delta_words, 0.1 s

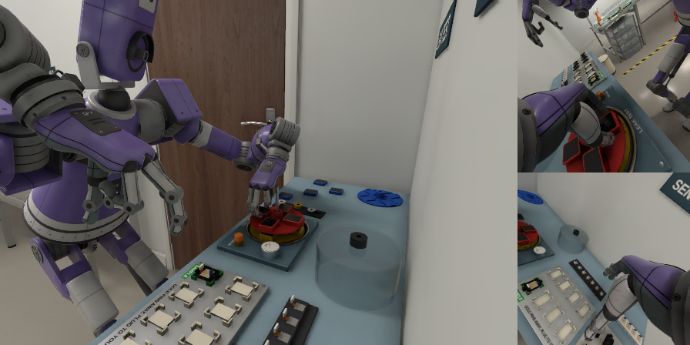R -159 159 307, 0 100 0, 99 0 -15, 96, tips 15 -12 123, 24 105 124, 6 106 125, -10 40 67. L 2 330 678, 0 100 0, 51 0 86, 33, tips 15 -21 124, 23 -69 125, 7 -68 125, -10 -43 56. Base. Camera 1193, -1 31 95, 100 2 0

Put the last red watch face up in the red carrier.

Rt500500500i499500500m500500500r500500500 L close 15t500492499i500503500m500505499r500500500
